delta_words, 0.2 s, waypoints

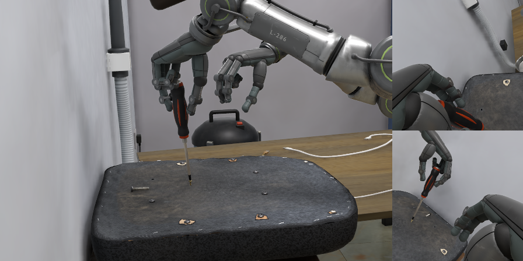R 84 298 1537, -33 87 -37, -78 -47 -42, 44, tips 18 24 148, 28 86 149, 8 86 149, -12 48 79, -26 47 71. L -40 255 1299, -10 99 3, 72 9 -69, 33, tips 18 -30 147, 28 -81 149, 7 -80 149, -11 -48 78, -25 -46 71. Camera 672, -1 23 97, 100 4 0

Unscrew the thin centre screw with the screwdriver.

R right 0 open 1t500500500m500501499r500500499l500500500 L right 0 close 14t500491501i500509501m500506500r500500500l500500500
